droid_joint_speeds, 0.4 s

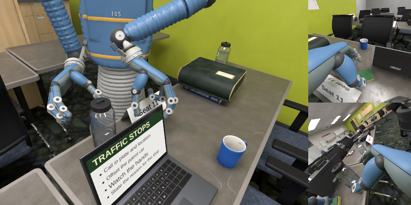R joints 108 -2 14 112 6 75 61, 750 -86 128, 64 64 -42, 71 -71 0, 120, tips 26 1 198, 37 147 200, 7 147 199, -22 149 194. L joints 92 19 66 93 -125 -95 173, 770 178 116, 47 -5 -88, -10 -99 1, 86, tips 27 -19 198, 42 -130 200, 11 -131 200, -18 -65 106. Torso joints 270. Camera 1342 104 559, -82 11 -57, 9 99 7

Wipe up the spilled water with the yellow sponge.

[0.01, 0.00, 0.00, 0.01, 0.00, 0.00, 0.00, 0.22, 0.000, 0.000, 0.000, 0.000, 0.000, 0.000, 0.000, 0.000, 0.000, 0.000, 0.000, 0.000, -0.20, -0.08, -0.01, -0.23, -0.14, 0.08, 0.00, 0.44, 0.000, 0.000, 0.000, 0.000, 0.000, 0.000, 0.000, 0.000, 0.000, 0.000, 0.000, 0.000, -0.006]
